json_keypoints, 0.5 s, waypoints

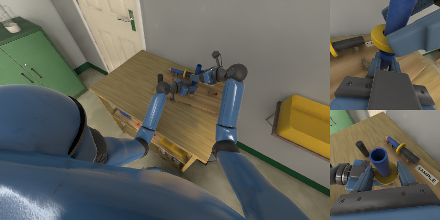R 655 79 982, 40 70 -59, 87 -50 0, 59. L 656 79 897, 72 -60 -34, -64 -77 0, 25. Base. Camera 95 28 1438, 51 22 -83, 40 -92 0
{"right": {"points": [607.2, -5.2, 1052.8, 620.6, 98.5, 981.8, 689.4, 59.3, 981.6]}, "left": {"points": [569.1, 151.0, 938.2, 641.6, 61.6, 897.3, 670.3, 96.2, 897.3]}, "base": [0.0, 0.0, 0.000]}

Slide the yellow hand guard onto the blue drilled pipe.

{"right": {"points": [607.0, -5.4, 1031.4, 614.7, 101.5, 960.4, 694.9, 55.7, 960.2]}, "left": {"points": [569.4, 151.0, 938.8, 646.0, 66.7, 897.9, 666.4, 91.2, 897.9]}}
